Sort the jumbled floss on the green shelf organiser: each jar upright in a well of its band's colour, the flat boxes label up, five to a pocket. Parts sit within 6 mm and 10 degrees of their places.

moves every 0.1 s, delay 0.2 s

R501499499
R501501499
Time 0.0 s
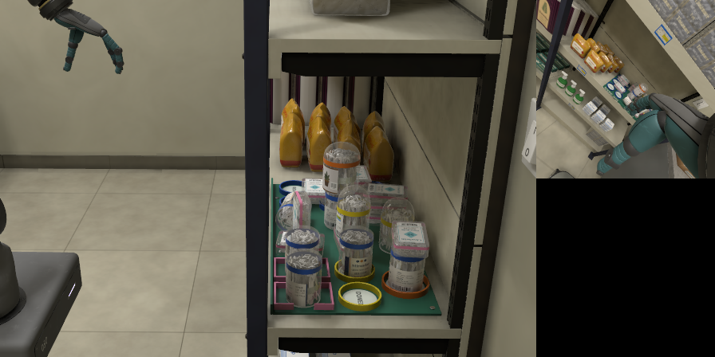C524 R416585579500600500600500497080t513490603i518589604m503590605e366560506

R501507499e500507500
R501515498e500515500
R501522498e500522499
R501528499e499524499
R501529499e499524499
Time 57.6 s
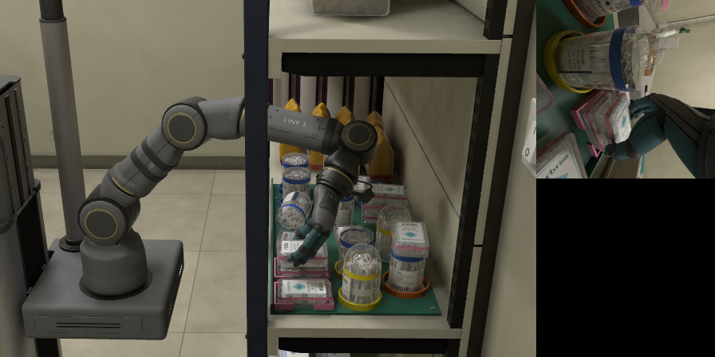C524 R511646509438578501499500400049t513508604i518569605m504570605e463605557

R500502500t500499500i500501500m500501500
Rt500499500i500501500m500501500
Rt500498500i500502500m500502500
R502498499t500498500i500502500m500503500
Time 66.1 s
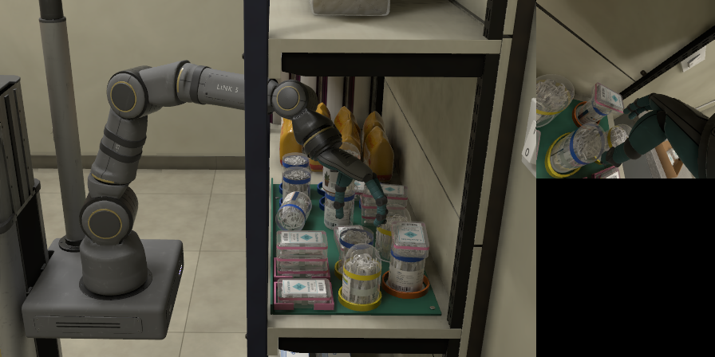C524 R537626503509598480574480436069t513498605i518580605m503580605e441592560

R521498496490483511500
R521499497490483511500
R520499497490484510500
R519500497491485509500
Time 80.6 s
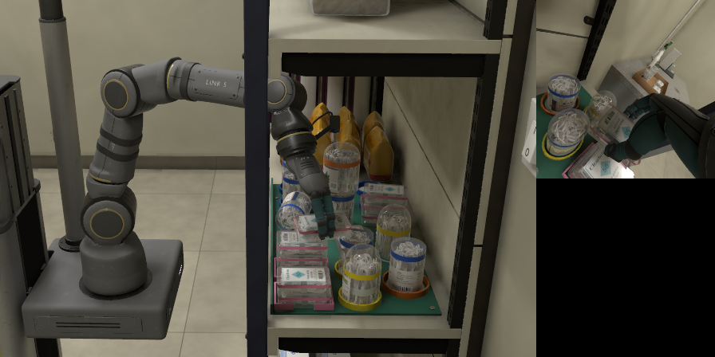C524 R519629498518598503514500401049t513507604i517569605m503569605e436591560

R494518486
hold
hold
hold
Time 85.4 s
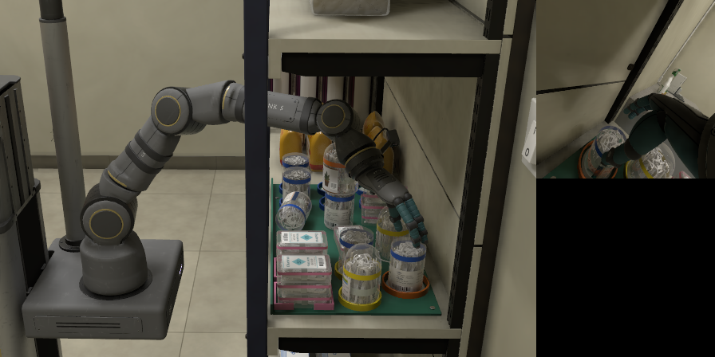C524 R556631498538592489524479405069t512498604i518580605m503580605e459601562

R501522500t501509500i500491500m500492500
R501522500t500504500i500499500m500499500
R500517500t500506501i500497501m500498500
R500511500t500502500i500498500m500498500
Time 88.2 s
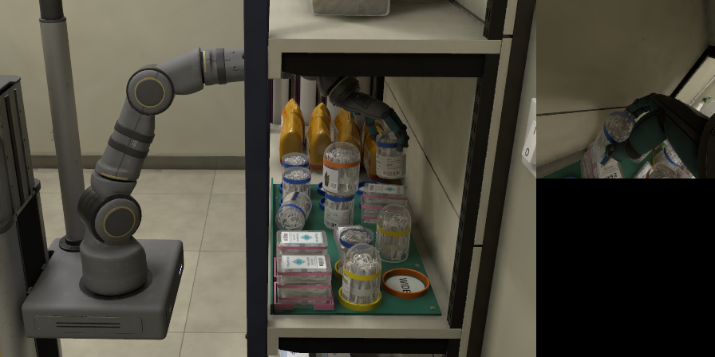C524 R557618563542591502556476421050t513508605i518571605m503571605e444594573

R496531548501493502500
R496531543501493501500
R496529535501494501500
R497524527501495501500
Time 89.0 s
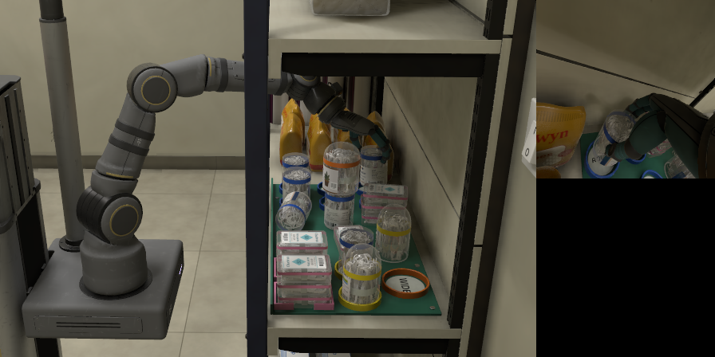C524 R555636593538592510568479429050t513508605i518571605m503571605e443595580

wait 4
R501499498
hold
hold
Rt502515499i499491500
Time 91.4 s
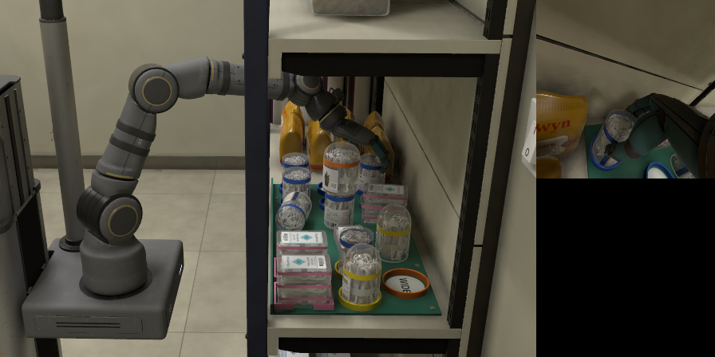C524 R555641592534593515569487429050t513508604i517572605m504570605e444595579

Rt500499500i500501500m500501500
R500500499t500499500i500502500m500502500
R500497499t500498500i500502500m500502500
R499493498t500498500i500503500m500503500
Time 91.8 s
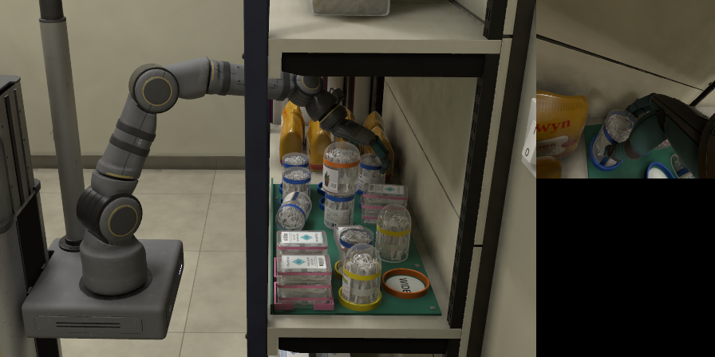C524 R555641592534593515569487429054t513506604i517573605m504572605e444595579

R493483490502501499500t500494500i500505500m500506500
R486473479504503498500t500497500i500503500m500503500
R482464466506504496500t500493500i500507500m500507500
R481461457507505495500t500490500i500510500m500511500
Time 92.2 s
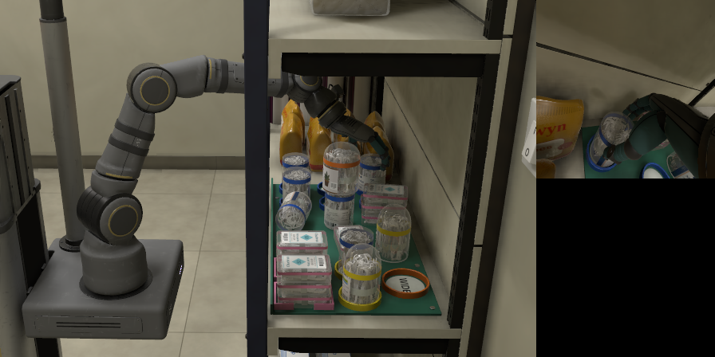C524 R552636589535592517568487428062t513502605i517577605m503576605e441594576

R482461450508506495500
R481463448509507495500t500494499
R478466447510508494500
R473470447510508494500
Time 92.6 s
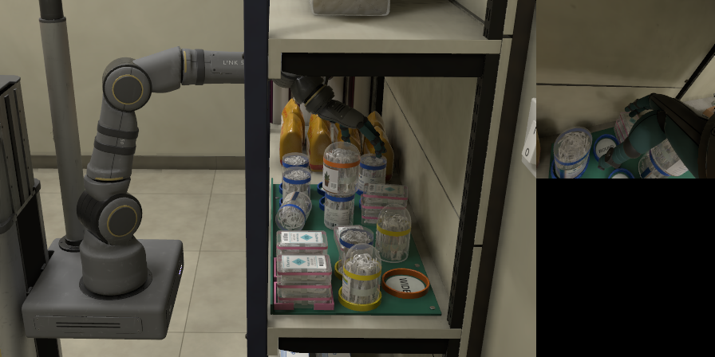C524 R546621573543588523562490422080t513493604i518587605m503587606e431590566

R467476451510508494500
R462482456509507495500
R461489464508506496500
R465494473507505497500e464509476
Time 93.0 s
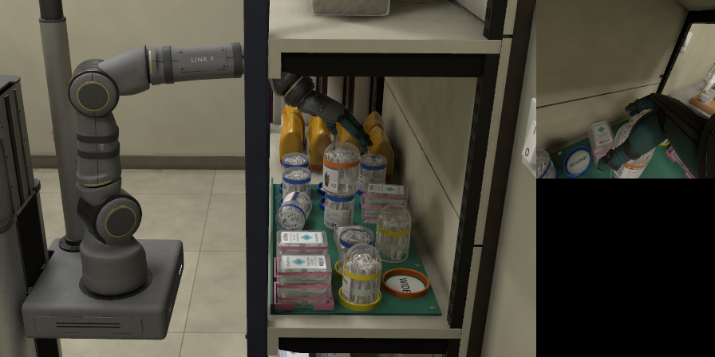C524 R536612557551581528554495416080t513492604i518587605m503587606e421589559

R477498484504504498500
hold
hold
hold
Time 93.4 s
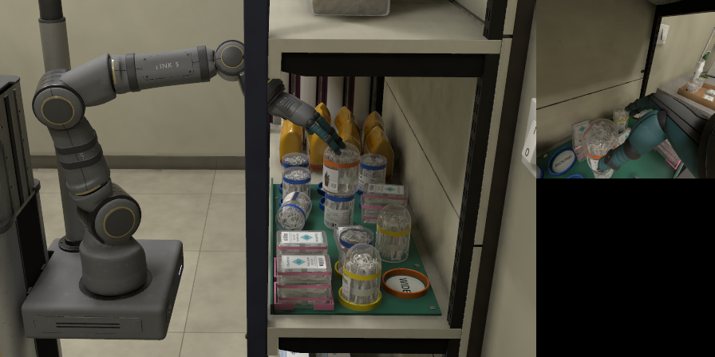C524 R524610548556577531549500413080t513492604i518587605m503587606e407592550

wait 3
R501500500
hold
hold
R506508503501500500500
R512516506
R517523508
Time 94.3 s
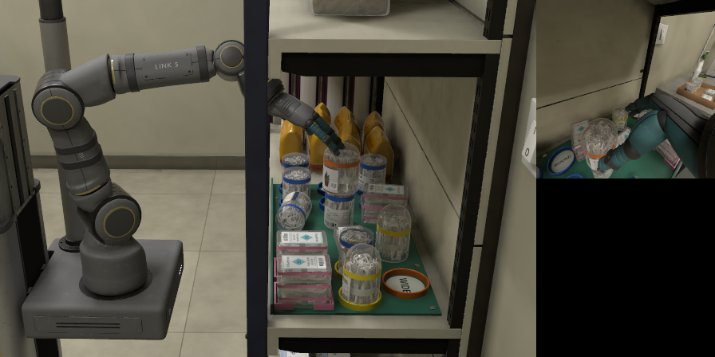C524 R524610549556577531549500413080t513492604i518587605m503587606e407592550

R517523509t500506501i500496501m500498500
R515521508t500508501i500490501m500492500
R513518507t500508501i500488501m500489500
R510513505t500506500i500496499m500490499
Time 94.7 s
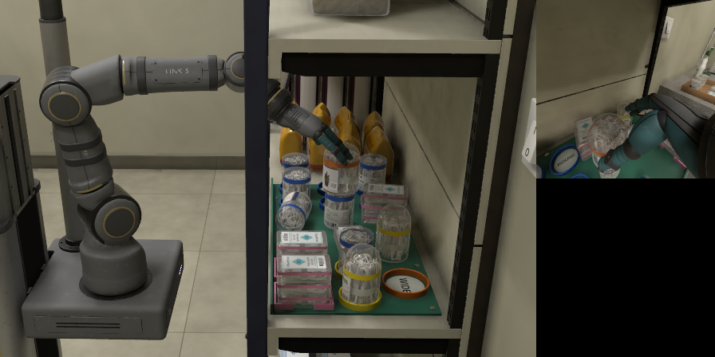C524 R530618552556577531549500413079t513494604i518585605m503586605e412591553

R507508503t499505500i500498499m500495500
R503504501t499502500i500501500m500501500
R502502500t500507501i500496501m500500501
Rt500512501i500492501m500497500
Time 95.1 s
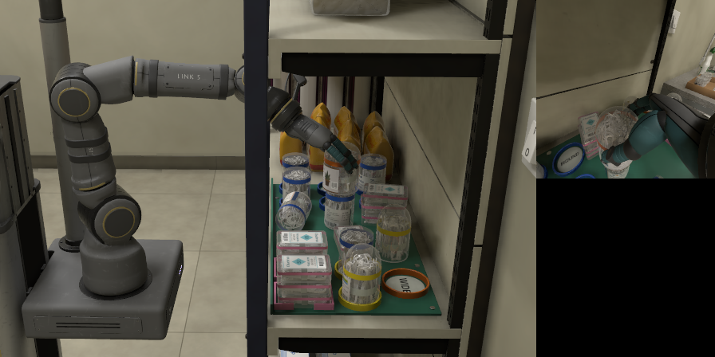C524 R533622553556577531549500413064t513500604i518578605m503576605e414590555

R501499500t501513501i500491501m500496500
R501495500t501513500i500490500m500494499
R502490497
R506485486
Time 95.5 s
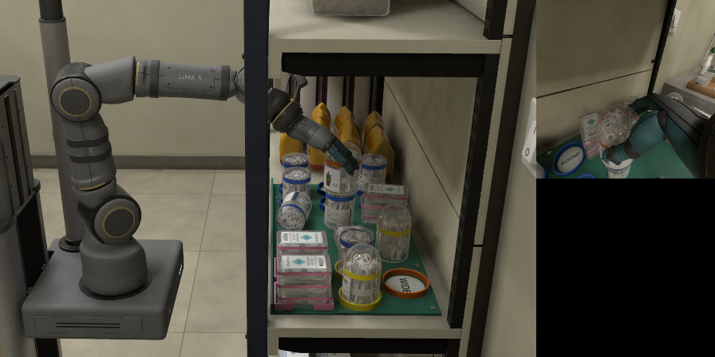C524 R533623554556577531549500413062t513502605i518577606m503577606e414590555

R511483471
R516483456t501514500m500496500
R520485447
R523489441500500500500
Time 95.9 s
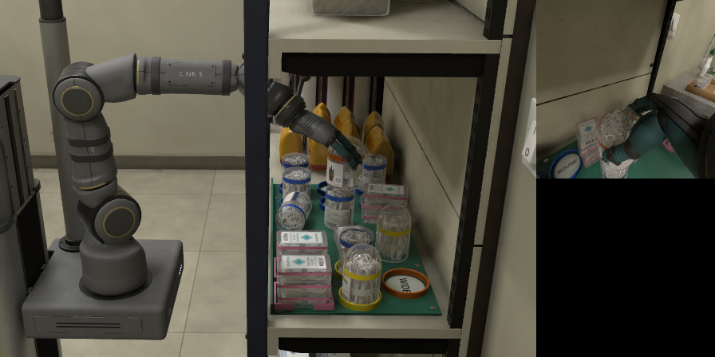C524 R536617547556577532549500413062t513501605i518576606m503576605e418590556

R524492439
R525497439499500499500
R526504441
R526517445
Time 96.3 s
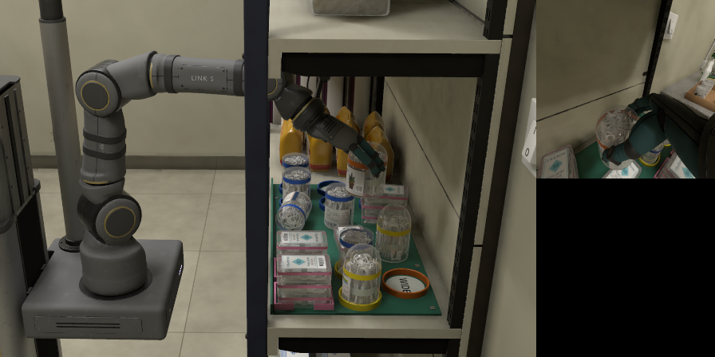C524 R542614529555577532549501413062t513502605i518577605m503576605e428590560

R525528451
R520538460
R516544469
R511545478
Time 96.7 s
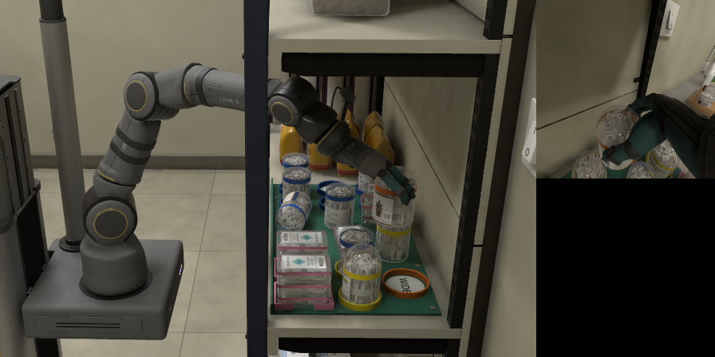C524 R552620506556577531549500413062t513502605i518577605m503576605e451597560

R507540485
R503526492500500500500
hold
hold
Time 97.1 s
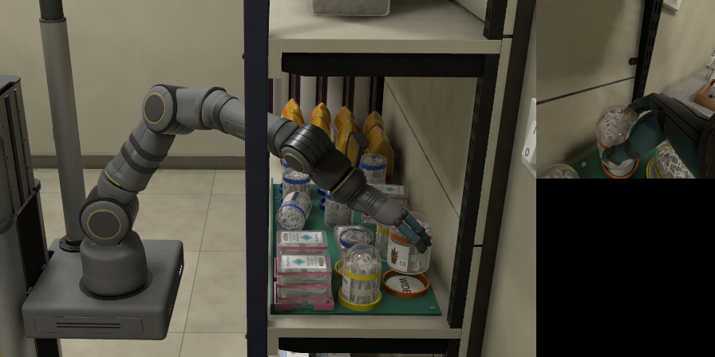C524 R556636498556577532549500413062t513502605i518577605m503576605e456600557

hold
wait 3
R499499501
hold
hold
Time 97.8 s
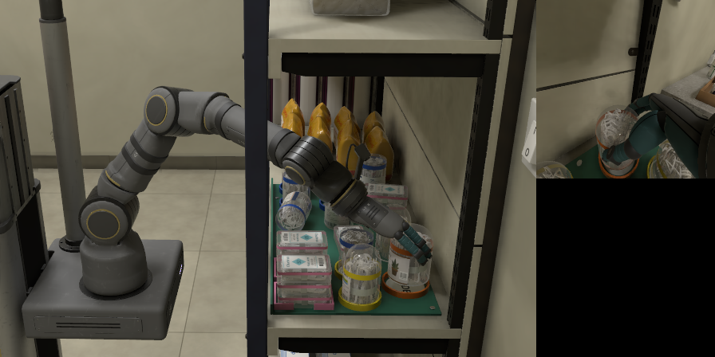C524 R556637498556577531549500413062t513502605i518577605m503576605e456600557

hold
R499500498501500500500
R498501496501500499500
R498503496t502513500i499491500
R498505498
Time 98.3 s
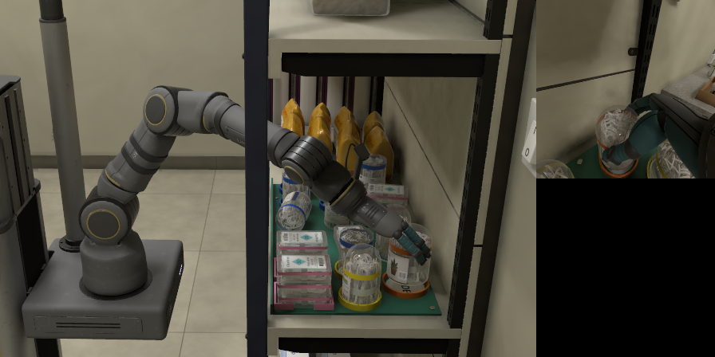C524 R555638498556576532549501413062t513502605i518577605m503576605e456600556

R499507499
R500509500
R500508500
R500506500
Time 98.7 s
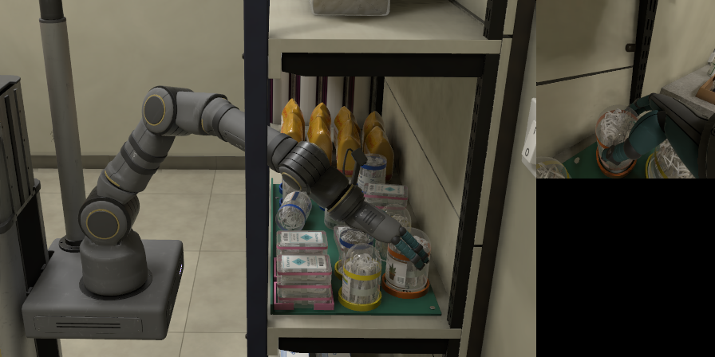C524 R555640497557576532549500413062t514502605i517577605m503576605e455600556

R500503500
hold
hold
R500500500
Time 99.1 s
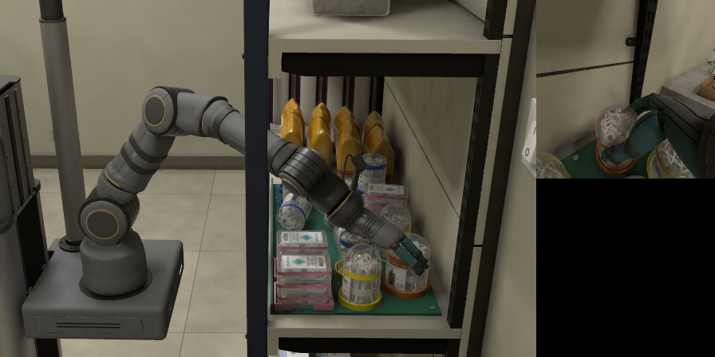C524 R555642497557576532549501413062t514502605i517577605m503576605e455600556

hold
Rt500510501i500493501m501497500
R500500499t500503500i500498500m500499500
Rt500499500i500501500m500501500
R500501500t500499500i500501500
R500500500t500498500i500502500m500502500
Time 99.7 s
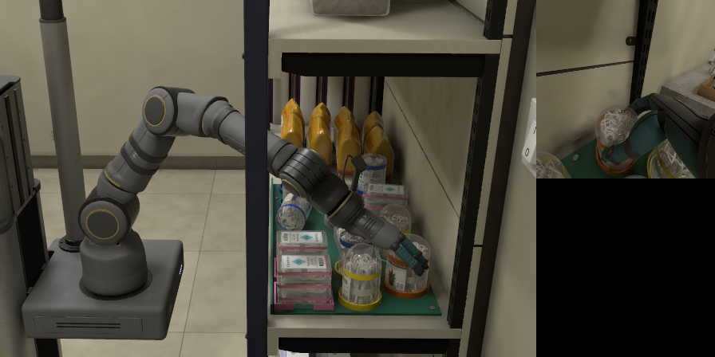C524 R555642497557576532549501413063t514501605i517577605m503576605e455600556

R499498499t500498500i500502500m500503500
R496494498501500500500t500495500i500506500m500507500
R491483495502498498500t500493500i500508500m500509500
R486473494503495497500t499500500i500501500m500501500
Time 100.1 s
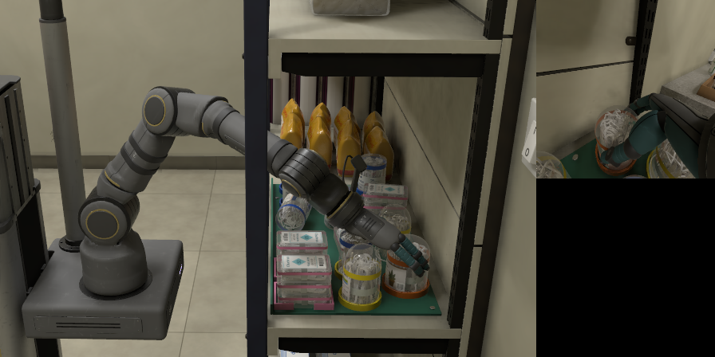C524 R555642497557576532549501413068t514498605i517579605m503579605e455600556

R478468499505492495500i500497500
R472470509506490494500
R467477521508489492500
R465485530508487492500
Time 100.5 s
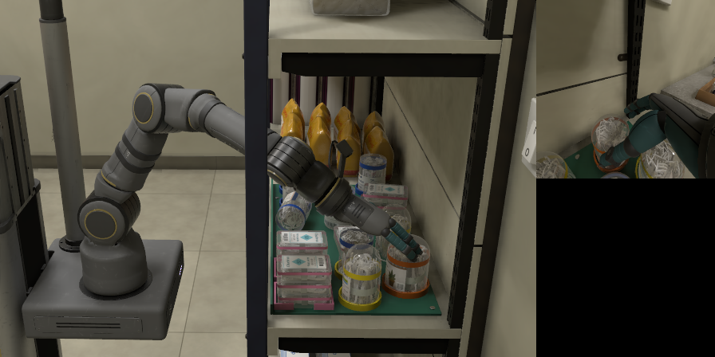C524 R549632497557572539555502416072t513497605i517582606m503582605e451598554

R463494539509486491500
R462500545509485492500
R462506549510485492500
R464511551510485492500
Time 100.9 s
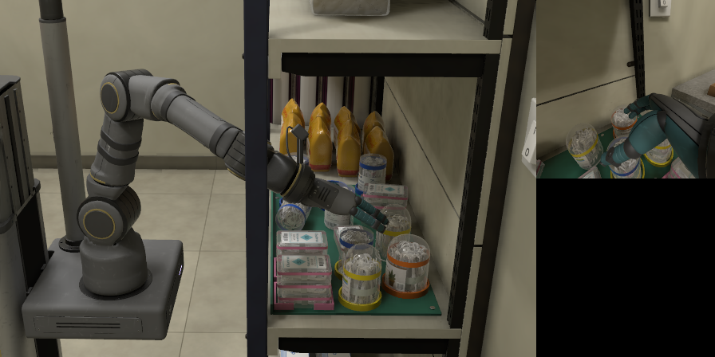C524 R536627509558561555567503426071t513498605i517581605m503581605e437592556

R465515551510485492500
R467517551509485492500
R469518549508486493500e469501501
R472518545508487494500
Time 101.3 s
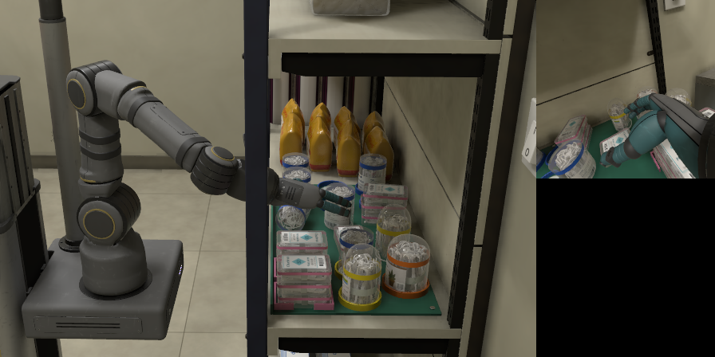C524 R521631530551546573581502442071t513498605i517581605m503581605e418589559

R476517538507489495500
R481514531506491496500
R489509519
hold
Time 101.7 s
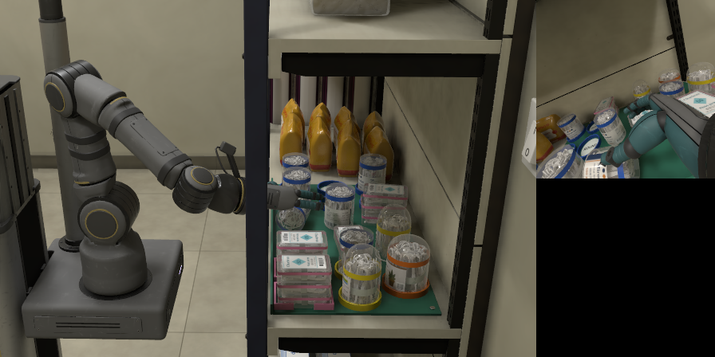C524 R512636544544536582588500453071t513498605i517581605m503581605e411590559

hold
hold
hold
hold
hold
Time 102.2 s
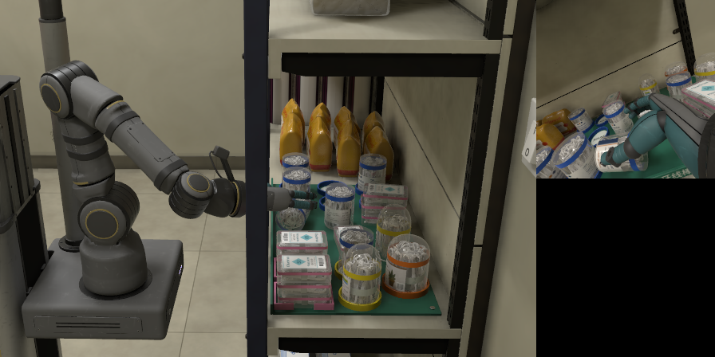C524 R510638548542534584590500455071t513498605i517581605m503581605e409590559

R501501499
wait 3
R501509500
R501518500t500502500i500498500m500497500
R501525500t500508500i500492500m500492500
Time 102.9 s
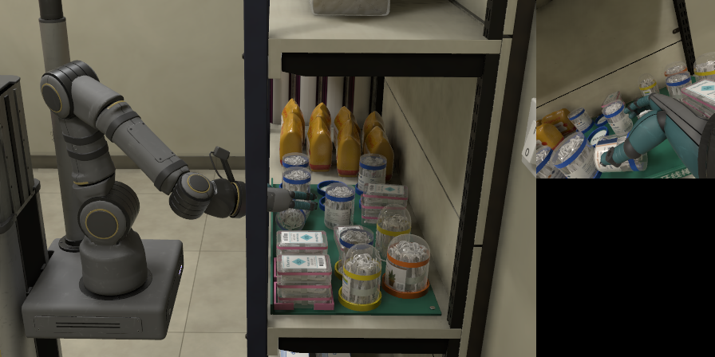C524 R510638548542534584590500455071t513498605i517581605m503581605e410590559

R500525500499500499500t500511500i500488500m500488500
R500519500t500503500i501500500m500499500
R501512500t500505500i500498500m500498500
R501506500t500510500i500495500m500497500
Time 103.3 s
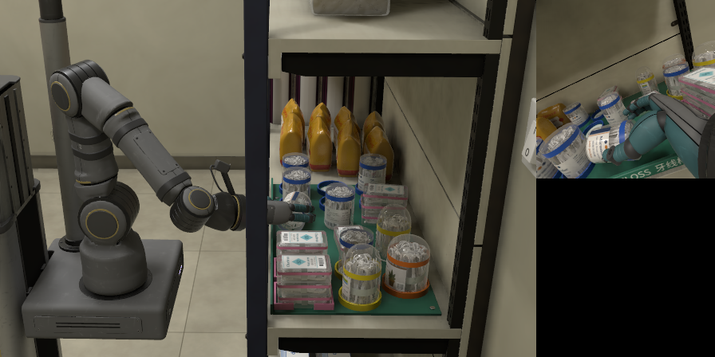C524 R510646548542534584590500455058t513504605i517574605m503574605e415590559

Rt501515499i500489499m500493499
hold
R501499500t500513499i500492500m500493499
R501493500i499492500
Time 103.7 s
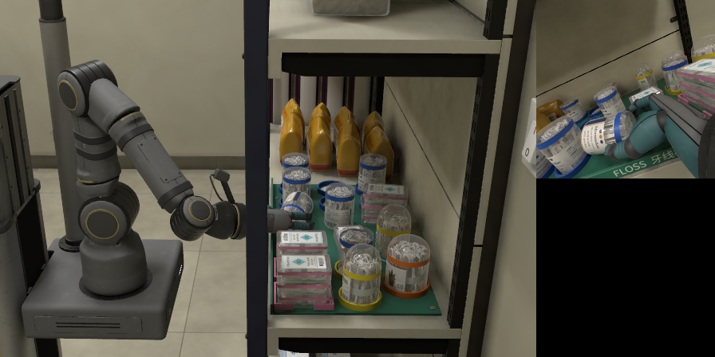C524 R511649548542534584590499455052t513508605i518571605m503573605e418589558

R501485500t500514499
R502477499495498499500
R505473498490495498500
R508469498485492496500
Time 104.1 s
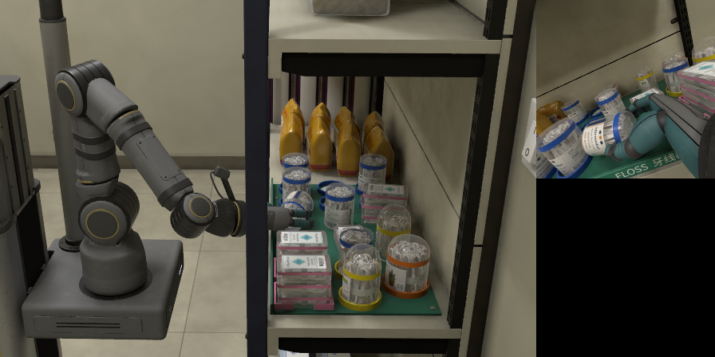C524 R511646548542535584590499456051t513508605i517570606m503572605e414590559

R511468500483490495500
R513467504481490494500
R515469507480490494500
R516471510480490494500
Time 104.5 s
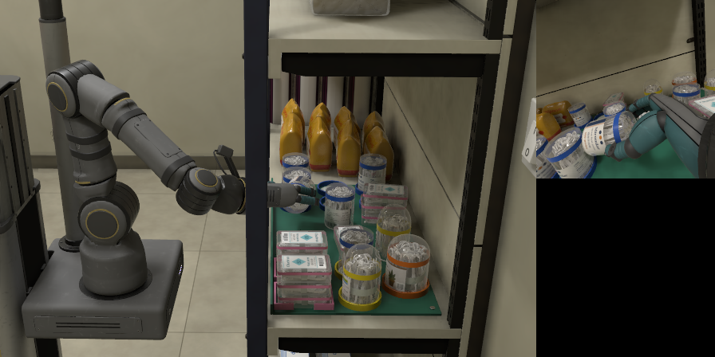C524 R513636547536546581593489464051t513508605i517570606m503572605e412590559

R518474513481490494500
R520478517481490494500
R521482520481490494500
R521487523480490494500
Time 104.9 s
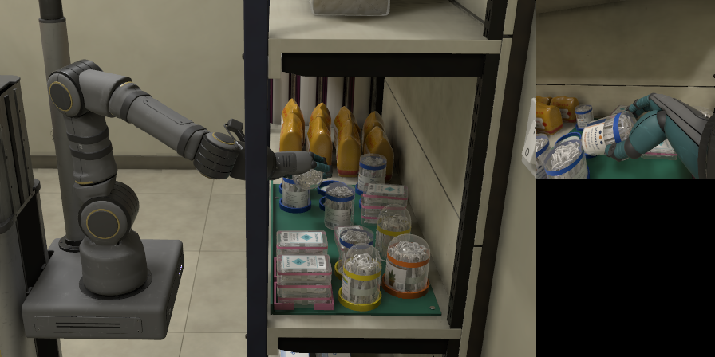C524 R519625551530565570595474483051t513508605i517570606m503572605e414590559

R520491525480491494500
R518496527481491494500
R517499529481490494500
R514503530481490494500
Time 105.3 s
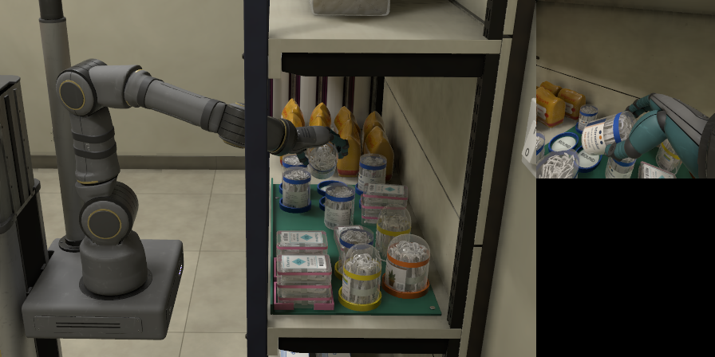C524 R526621558527578557594467501051t513508605i517570606m503572605e417589560

R512506531480490494500
R509510532480490495500
R507512532480490495500
R505514532481490494500
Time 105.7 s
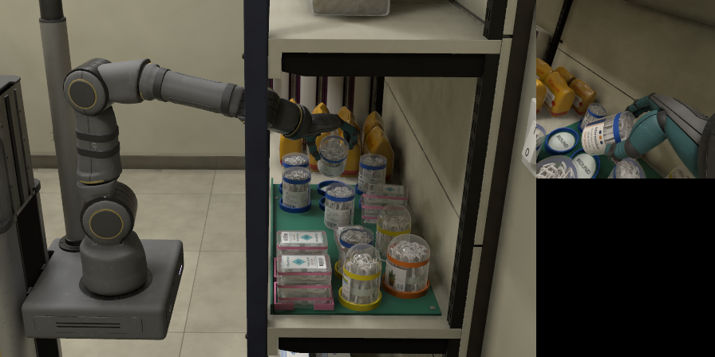C524 R532623570527589537590463524051t513508605i517570606m503572605e421589561

R503515531481490494500
R502516530480490494500
R501516529480490495500
R501516527480491495500
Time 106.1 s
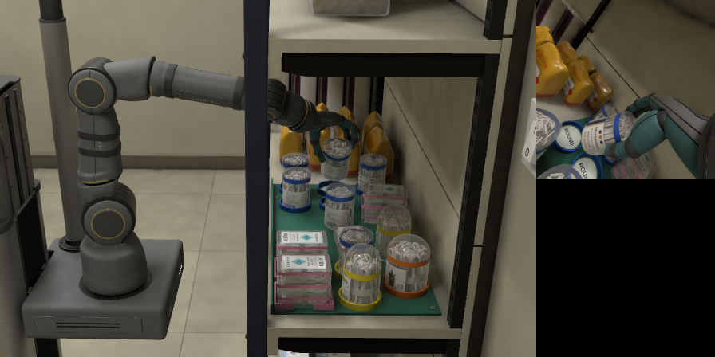C524 R533628579529594520584465542051t513508605i517570606m503572605e421589562

R500515525481491495500
R500513521483491495500
R500510517486492495500
R500505510491495497500
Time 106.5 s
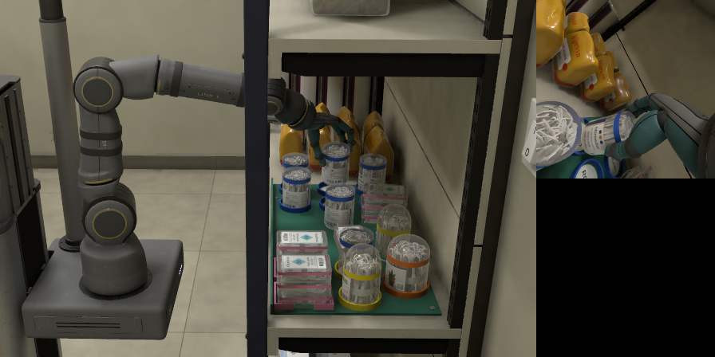C524 R534634589534594499576473559051t513508605i517570606m503572605e422589563

R500502504
hold
hold
R500502499499500501500
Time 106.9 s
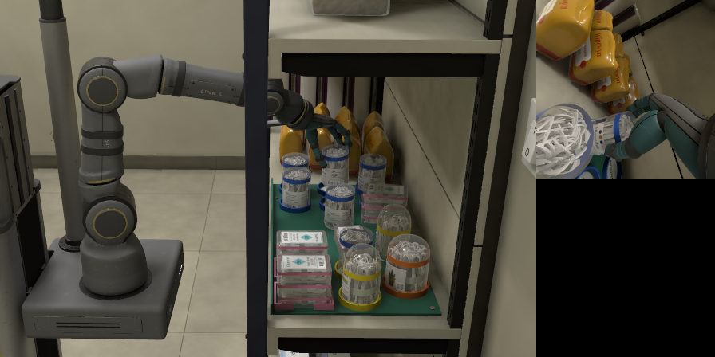C524 R534636593538592489570479568051t513508605i517570606m503572605e423589564

R499505500498500503500t499514498
R499508500
R500510500
R500509499
R501507499
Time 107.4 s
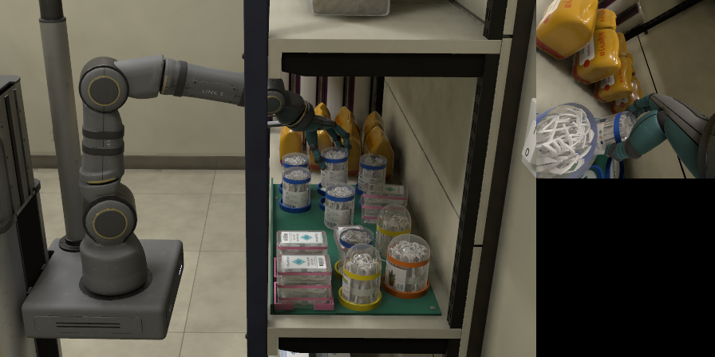C524 R534638594536592487571482568051t512508605i517570606m503572605e424589564

R500504499
hold
hold
hold
